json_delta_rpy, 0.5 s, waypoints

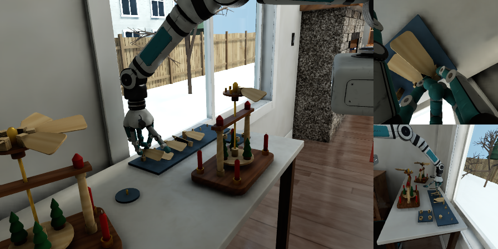R 738 30 57, -1 1 -100, 99 -17 -1, 90, tips 0 -124 123, 13 -4 151, -8 -10 124, 13 -17 93, -12 -3 149. Base. Camera 178 709 423, 46 -83 -31, -88 -47 -5

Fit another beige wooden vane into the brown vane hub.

{"arm": {"position": {"x": -37.9, "y": -14.0, "z": 108.1}, "rotation": {"roll": -0.1, "pitch": -0.2, "yaw": 2.4}, "thumb": {"thumb_x": 0.0, "thumb_y": 0.7, "thumb_z": -0.2}, "index": {"index_x": -11.3, "index_y": 1.0, "index_z": -5.1}, "middle": {"middle_x": -0.1, "middle_y": -0.1, "middle_z": 0.0}, "ring": {"ring_x": 0.0, "ring_y": 0.1, "ring_z": -0.1}, "little": {"little_x": 12.8, "little_y": 1.6, "little_z": -6.2}}, "base": {"forward": 0.2, "left": 0.0, "turn_left": 0.0}}
